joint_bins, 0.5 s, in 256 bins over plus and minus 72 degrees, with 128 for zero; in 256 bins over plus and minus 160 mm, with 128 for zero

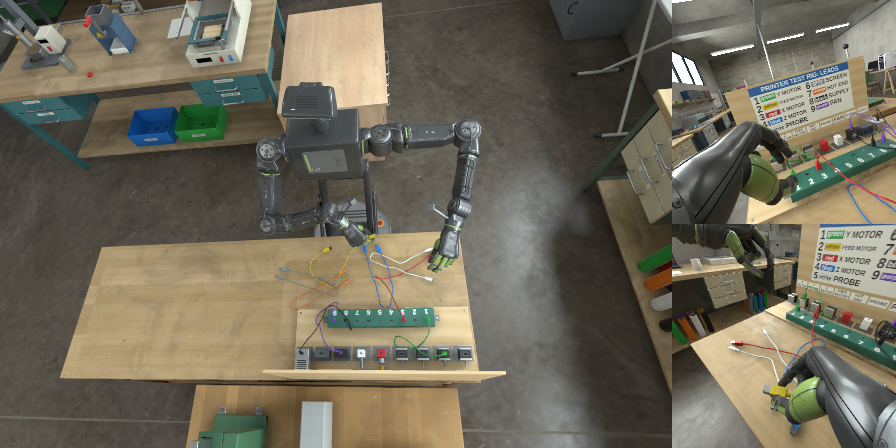R joints 43 12 -70 118 28 -71 75, 327 162 107, -24 51 -83, 91 42 0, 4, tips 16 33 124, 16 60 125, 7 45 63, -10 43 56, -22 42 51. L joints 87 94 -96 108 122 -14 -12, 496 385 227, 42 -45 -78, -88 0 -47, 24, tips 15 -27 124, 24 -67 125, 6 -66 125, -10 -40 66, -21 -39 59. Torso joints 466. Base. Camera 938 236 1492, -44 -14 -89, -2 99 -15

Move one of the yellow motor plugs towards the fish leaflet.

128 128 128 128 128 128 128 0 128 128 128 128 128 128 128 128 128 128 128 128 128 128 128 128 128 128 128 128 128 128 66 128 128 128 128 128 128 128 128 128 128 128 128 128 128 128 128 128 128 128
